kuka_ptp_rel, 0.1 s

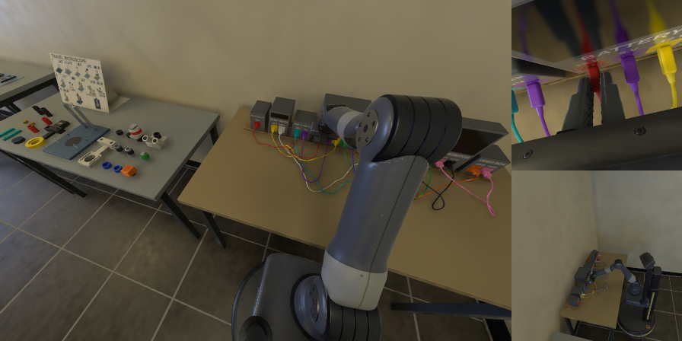R joints -9 40 75 -8 36 14, 667 80 62, 49 -1 -87, 0 -100 1, 11. Torso joints 414. Base. Camera 12 177 593, 58 19 -79, 31 -95 0

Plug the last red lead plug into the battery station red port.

PTP_REL {A1 0.00, A2 0.00, A3 -0.09, A4 0.08, A5 0.10, A6 -0.06}
GRIP(25.9)
